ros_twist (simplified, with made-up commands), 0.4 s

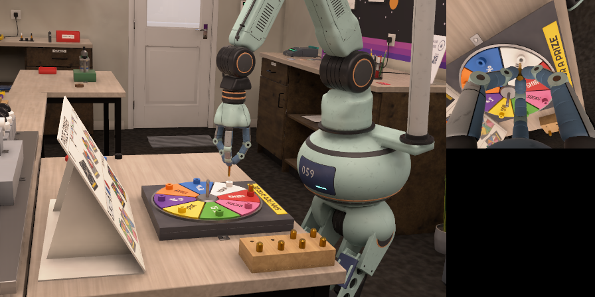R 376 1 112, 0 0 -100, -24 97 0, 7, tips 0 -12 146, 9 5 146, -10 6 146. Base. Camera 1178 1100 500, -56 -79 -26, -82 57 5

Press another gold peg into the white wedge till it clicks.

twist: {linear: {x: -0.004, y: 0.003, z: -0.047}, angular: {x: 0.00, y: 0.00, z: 0.00}}
gripper: {position: 0.009}
thumb: {thumb_x: 0.000, thumb_y: 0.017, thumb_z: -0.010}
index: {index_x: -0.016, index_y: -0.010, index_z: -0.018}
middle: {middle_x: 0.018, middle_y: -0.013, middle_z: -0.017}
cmd_vel: {linear: {x: 0.000, y: 0.000}, angular: {z: 0.000}}
